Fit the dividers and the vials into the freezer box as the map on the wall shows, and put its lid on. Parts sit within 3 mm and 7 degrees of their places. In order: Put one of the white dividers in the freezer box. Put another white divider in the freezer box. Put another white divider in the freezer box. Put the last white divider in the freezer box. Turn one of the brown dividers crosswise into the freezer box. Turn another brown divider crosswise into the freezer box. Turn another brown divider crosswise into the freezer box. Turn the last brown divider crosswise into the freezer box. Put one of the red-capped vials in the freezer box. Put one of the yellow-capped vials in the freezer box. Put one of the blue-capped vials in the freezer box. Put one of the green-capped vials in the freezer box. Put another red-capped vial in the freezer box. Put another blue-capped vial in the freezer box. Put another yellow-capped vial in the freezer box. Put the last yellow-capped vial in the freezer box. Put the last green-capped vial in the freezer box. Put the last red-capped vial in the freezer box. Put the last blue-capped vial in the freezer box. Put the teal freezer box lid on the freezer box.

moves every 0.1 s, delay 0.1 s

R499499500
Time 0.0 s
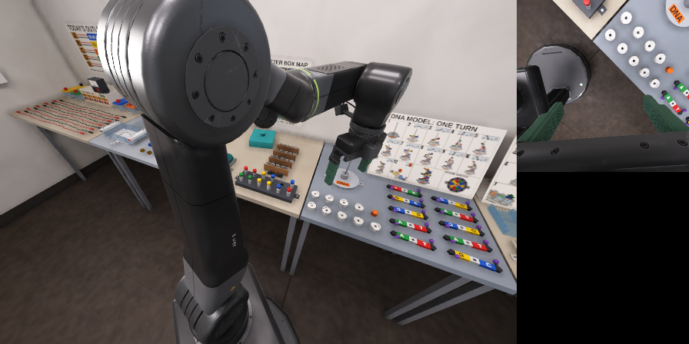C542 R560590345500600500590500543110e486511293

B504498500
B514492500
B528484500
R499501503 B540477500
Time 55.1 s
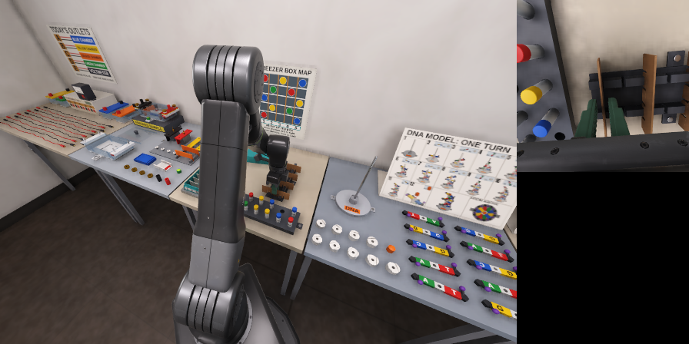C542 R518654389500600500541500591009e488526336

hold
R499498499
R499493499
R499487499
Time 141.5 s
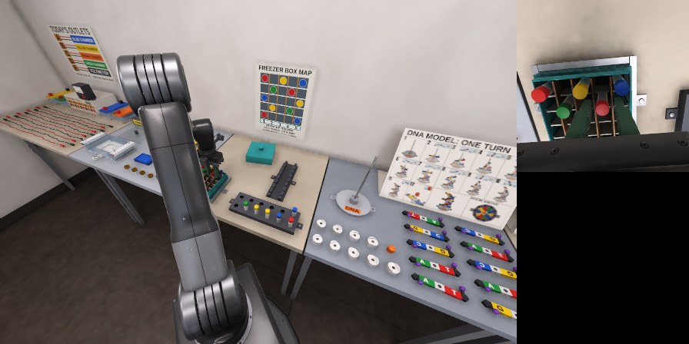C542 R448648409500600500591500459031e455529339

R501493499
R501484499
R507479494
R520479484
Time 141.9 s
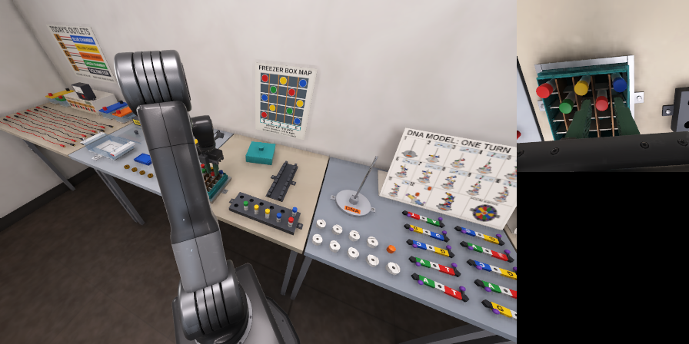C542 R449645409500600500591500459031e456528337

R531484475
R537492470
R539497469
R539499469
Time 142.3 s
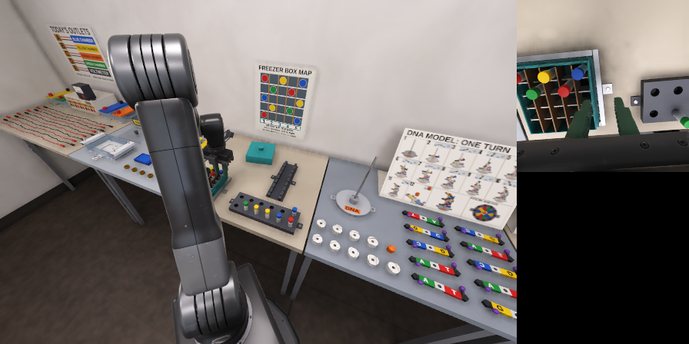C542 R463639398500600500591500459031e463521328

R538499469
R539500468
R539500468
R539499469
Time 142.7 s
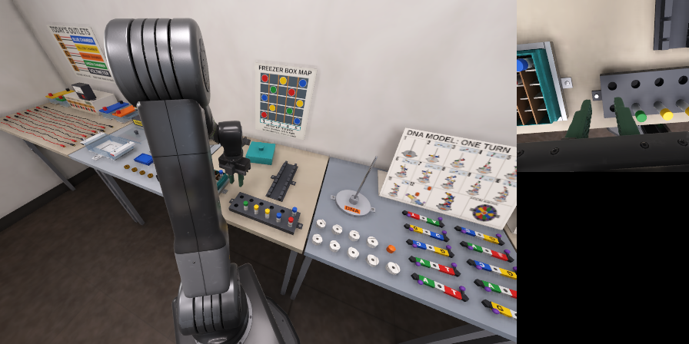C542 R480639384500600500591501459031e470517319

R539499469
R538500469
R538500469
R539500469
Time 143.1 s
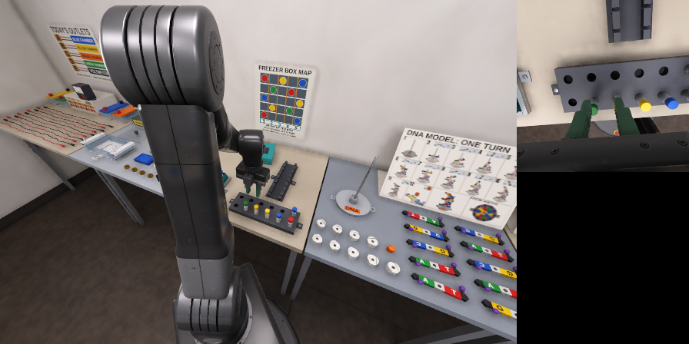C542 R497639371499600500591501459031e476514310

R538500470
R537502470
R532505474
R524509482
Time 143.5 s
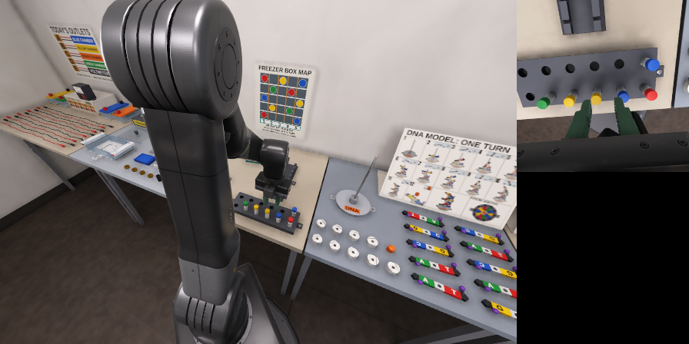C542 R514640358499600500591501459031e481513304

R514510490
R505509496
R500507499
hold
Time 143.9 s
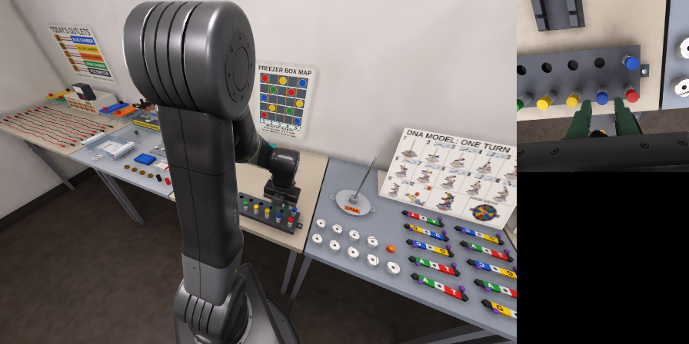C542 R519644354500600500591500459031e484513306

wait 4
R499500500
hold
R499500500
hold
hold
R499505500
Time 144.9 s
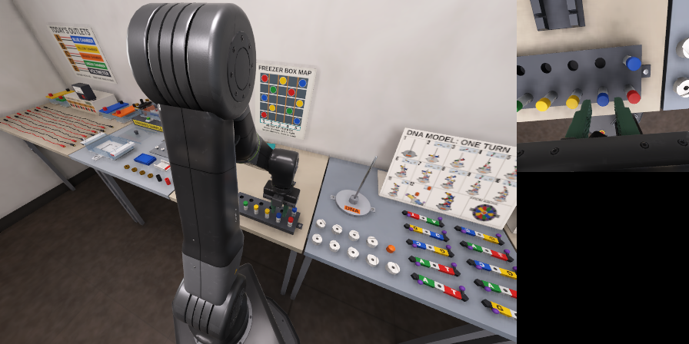C542 R519644354500600500591500459031e484513307

R499511500
R500513500
R500512500
R499507499
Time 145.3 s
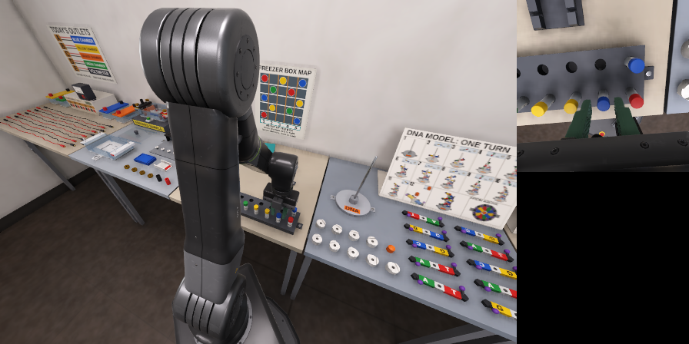C542 R519648354500600500591500459031e486515311

hold
hold
R500499500500500500483
hold
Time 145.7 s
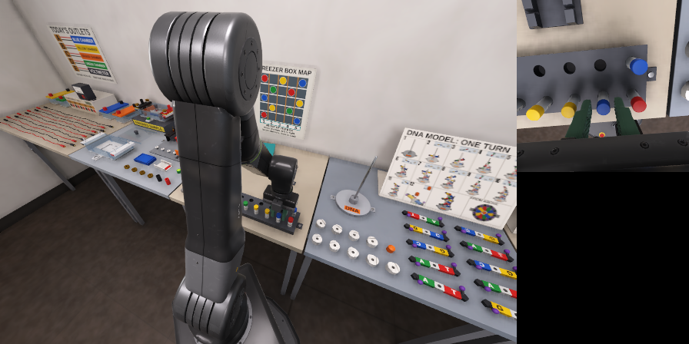C542 R519650354500600500591500459031e486515313

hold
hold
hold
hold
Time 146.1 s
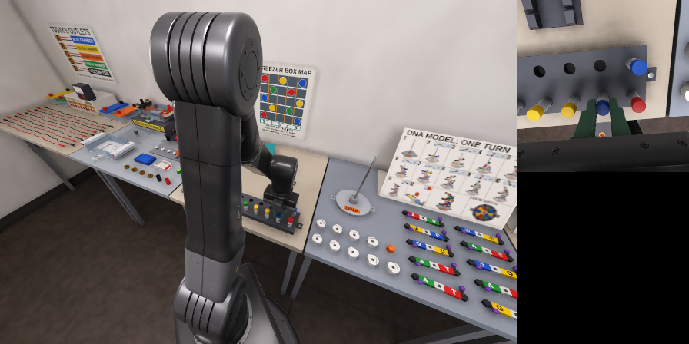C542 R519650354500600500591500459017e486515313

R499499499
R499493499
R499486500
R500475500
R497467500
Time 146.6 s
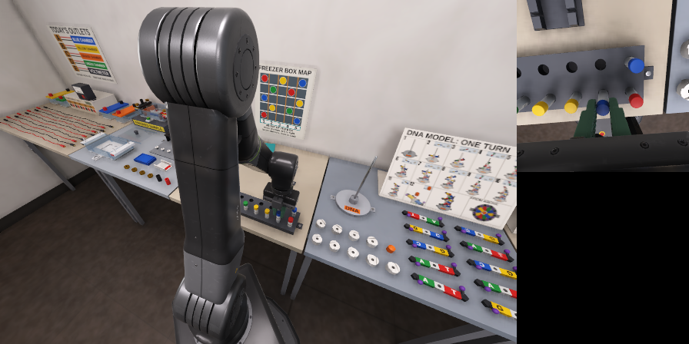C542 R519646354500600500591500459017e485514310

R486465507
R474468516
R463479523
R457491527
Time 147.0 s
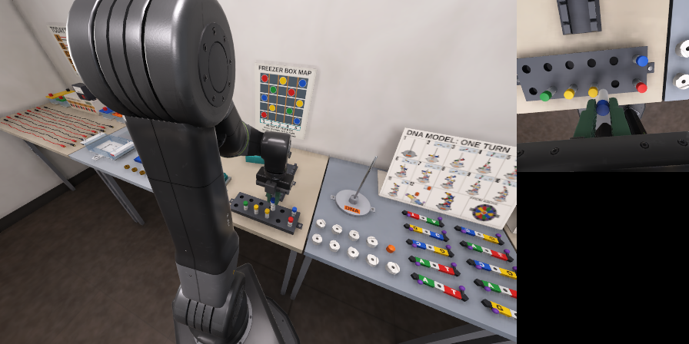C542 R511631359500600500591500459017e480511298

R455498529
R454500528
R454500528
R455501528
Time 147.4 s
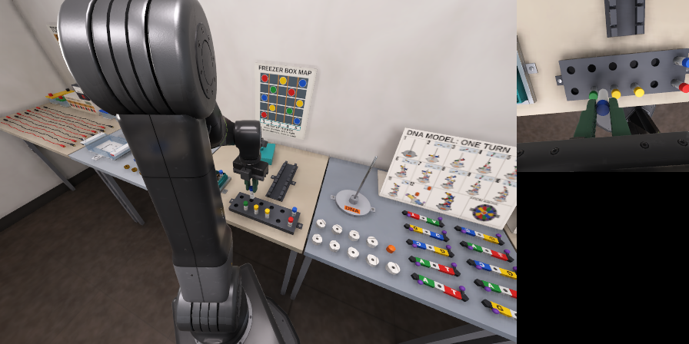C542 R494630370501600500591499459017e476512301

R455501529
R454501529
R454500528
R455500528
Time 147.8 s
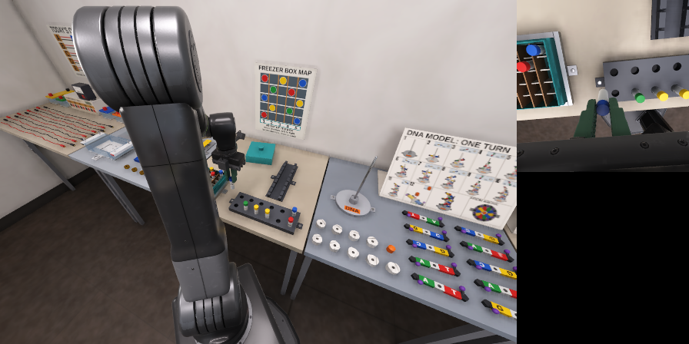C542 R471630384501600500591499459017e470514310

R455501528
R455501528
R455500528
R455500528
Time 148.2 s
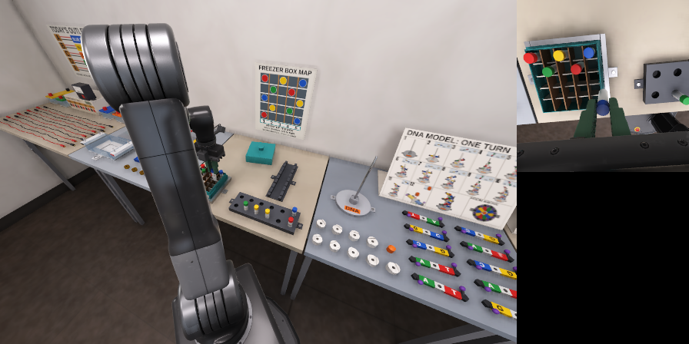C542 R451631397500600500591499459017e462518320

R456501527
R459502526
R467505520
R477507514
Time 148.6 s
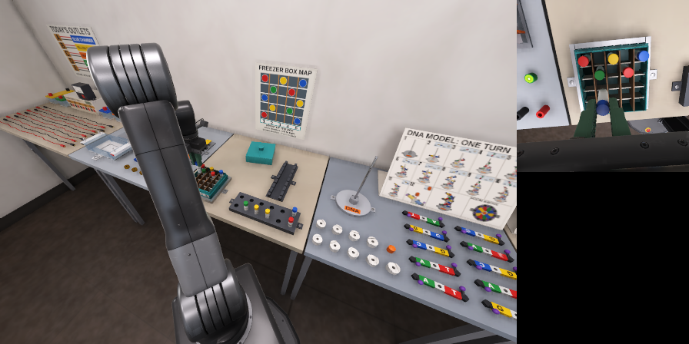C542 R433632408500600500591499459017e453525330

R488508507
R497508501
R501504499
hold
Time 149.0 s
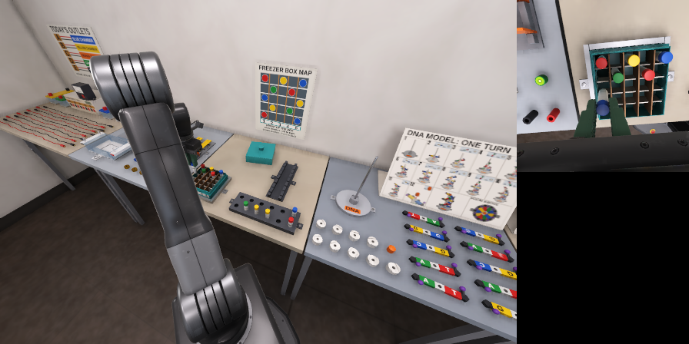C542 R428635411500600500591500459017e449528335

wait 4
R501499498
hold
hold
hold
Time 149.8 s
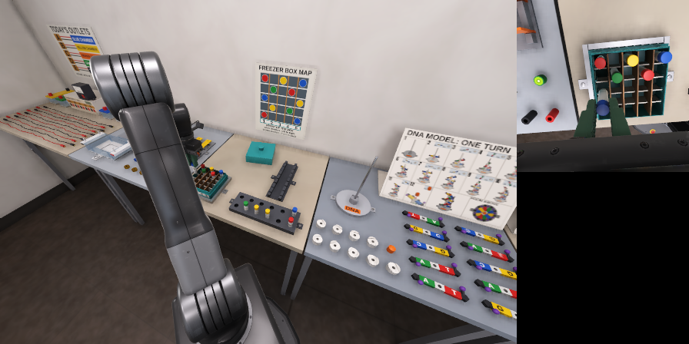C542 R428635411500600500591500459017e449528335

R500507500
R500516500
R500523500
R500524499
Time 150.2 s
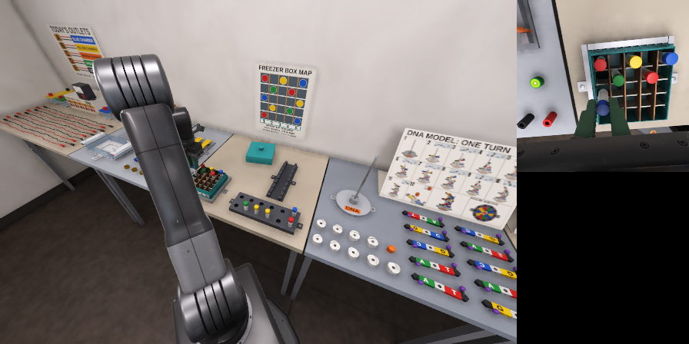C542 R428640411500600500591500459017e448529336

R500520499
R500514499
R501506499
hold
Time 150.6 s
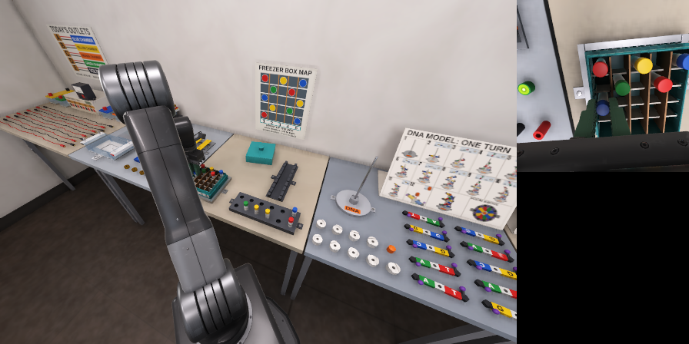C542 R428648411500600500591500459017e446532340

hold
R500500500
R500500500500500500514
hold
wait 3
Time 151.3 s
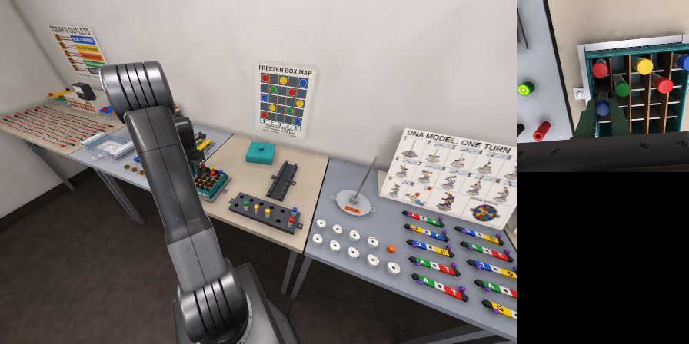C542 R428648411500600500591500459017e446533340

hold
R501497499
R500489499
R503481497
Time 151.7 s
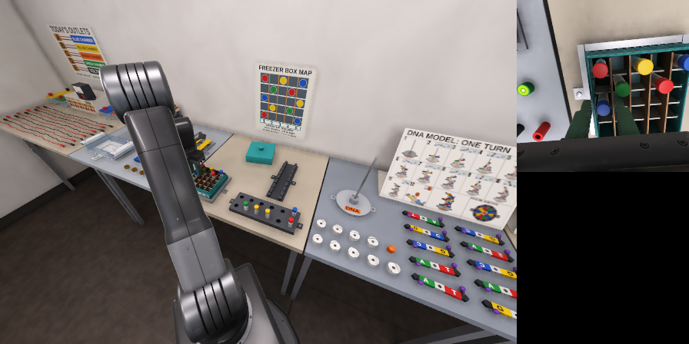C542 R428648411500600500591500459031e446532340

R515478488
R530481479
R539488473
R543495470
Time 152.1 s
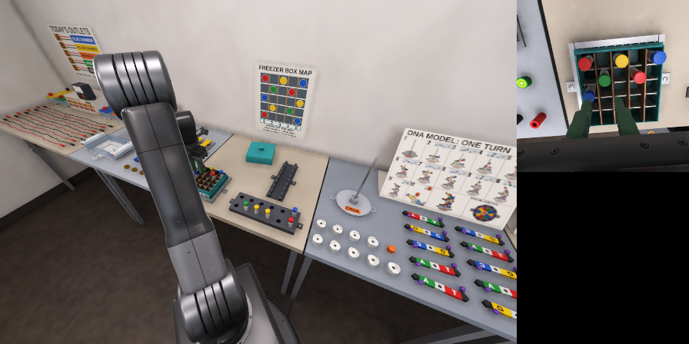C542 R435640407500600500591500459031e451527333

R544498470
R544499469
R544500469
R544499469
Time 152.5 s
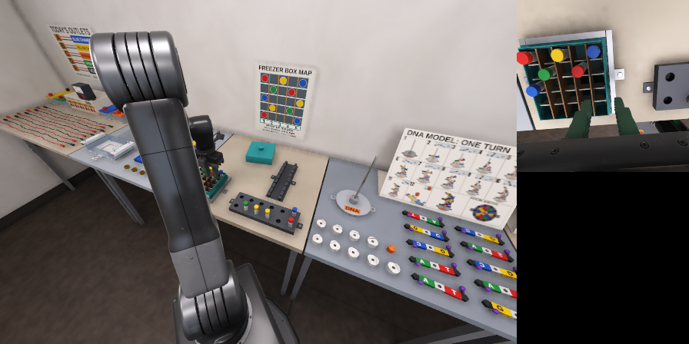C542 R454639394500600500591500459031e461520324

R544499469
R544499469
R544500469
R543500470
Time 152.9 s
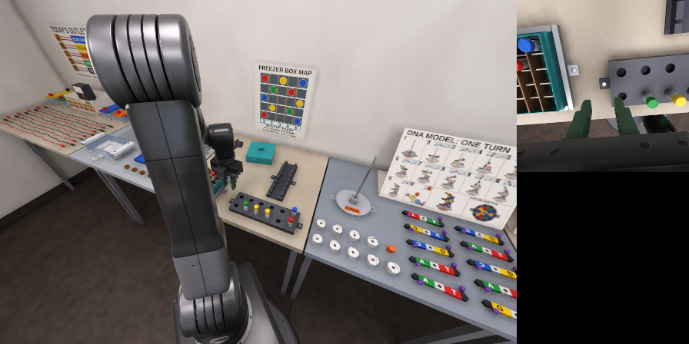C542 R473639380499600500591501459031e469515314

R542501471
R540503472
R532507477
R522510484
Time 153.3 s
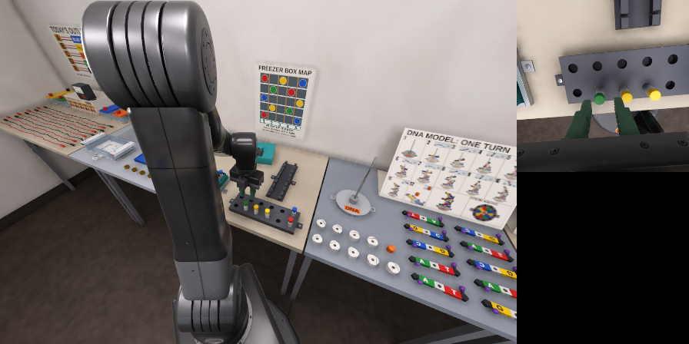C542 R490639369499600500591501459031e476513307

R511510493
R504509498
R500505500
hold
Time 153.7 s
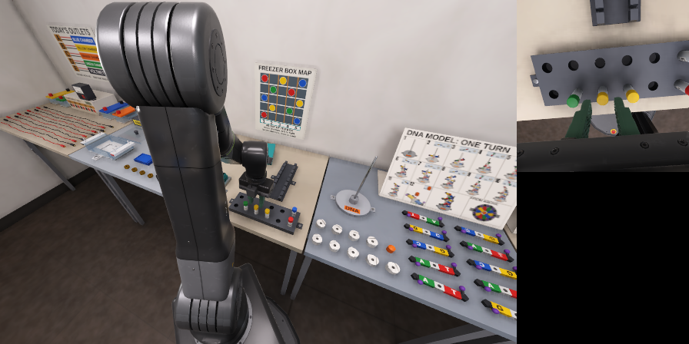C542 R498644363500600500591500459031e477513309

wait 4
R499500500
hold
hold
hold
R500505500
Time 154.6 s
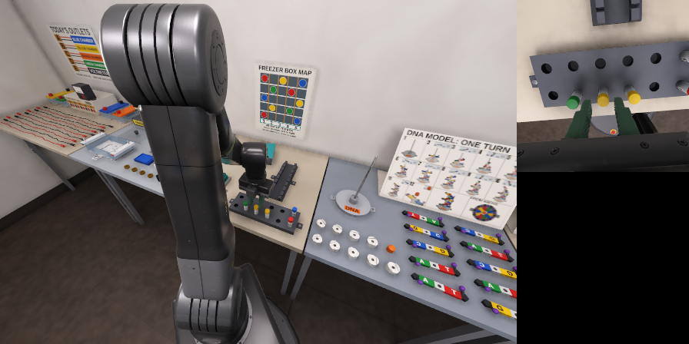C542 R498644364500600500591500459031e477514309

R500511499
R500514499
R500512499
R499507499
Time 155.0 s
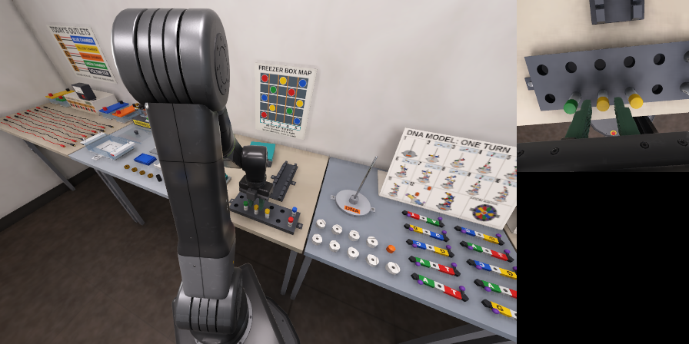C542 R498648364500600500591500459031e478515313

hold
hold
R500499500500500500483
hold
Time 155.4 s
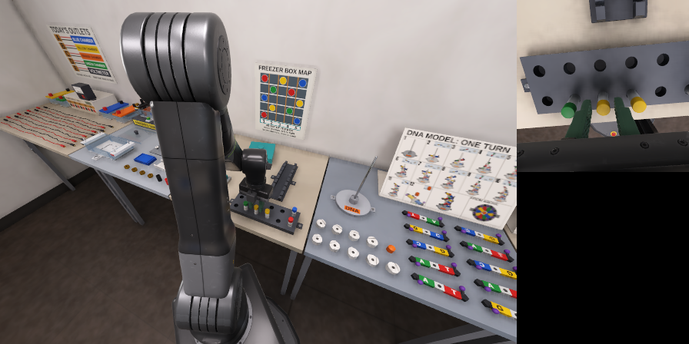C542 R498650364500600500591500459031e478515315

hold
hold
hold
hold
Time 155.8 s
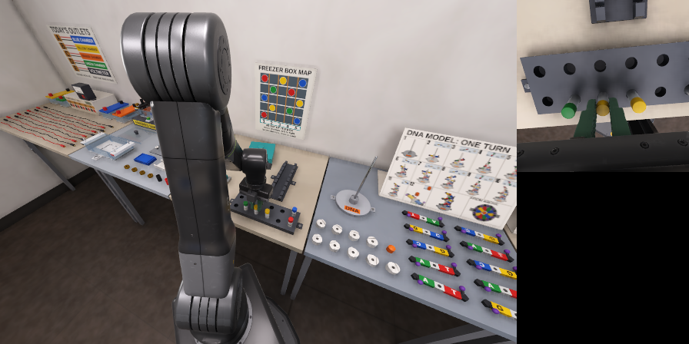C542 R498650364500600500591500459017e478515315

R500499499
R500493499
R500486499
R499475499
R497467501
